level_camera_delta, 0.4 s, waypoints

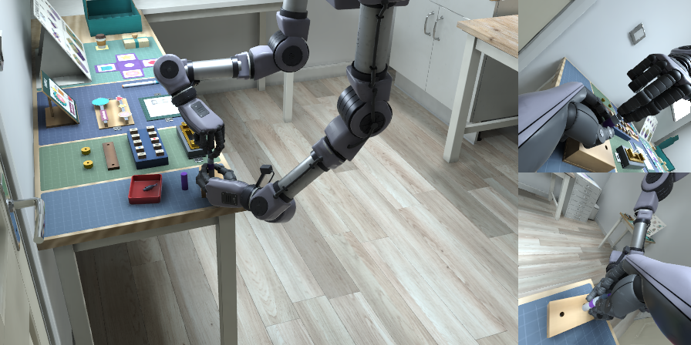R -119 732 1271, 0 100 0, 83 0 -55, 7, tips 15 36 125, 21 57 126, 5 59 126, -11 40 66, -27 38 59. L -117 779 1264, -34 0 94, 94 0 34, 10, tips 15 -35 124, 22 -59 126, 5 -59 125, -12 -43 55, -28 -40 51. Base. Camera 854, 0 53 85, 100 -1 0

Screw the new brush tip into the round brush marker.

R500500500500518499493t501510496i500495498m500493496r500500497l500500497 L501500500499499500490t503472488i499515495m500512495r500501501l500501501
